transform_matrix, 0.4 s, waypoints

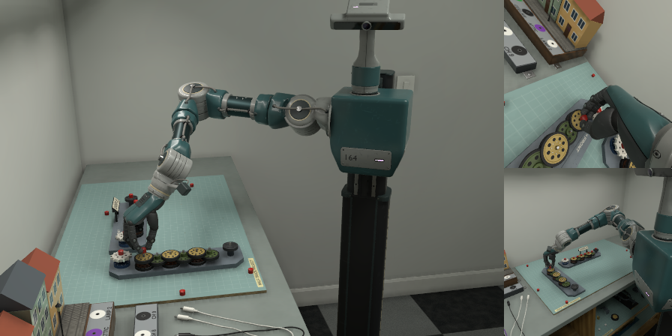R 446 -484 81, 0 0 -100, 77 -63 0, 7, tips 15 34 124, 24 58 126, 7 56 125, -10 41 62, -22 40 56. Base. Camera 1489 213 702, -89 -34 -32, -35 94 -1
matrix: 0.634 0.774 -0.005 0.446 0.774 -0.634 -0.005 -0.484 -0.007 -0.001 -1.000 0.081; gripper: 0.007; thumb: 0.015 0.034 0.124; index: 0.024 0.058 0.126; middle: 0.007 0.056 0.125; ring: -0.010 0.041 0.062; little: -0.022 0.040 0.056
base: 0.000 0.000 0.000

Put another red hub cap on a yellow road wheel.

matrix: 0.634 0.774 -0.005 0.447 0.774 -0.634 -0.005 -0.484 -0.007 0.000 -1.000 0.073; gripper: 0.000; thumb: 0.015 0.038 0.123; index: 0.023 0.056 0.125; middle: 0.006 0.053 0.124; little: -0.021 0.040 0.056
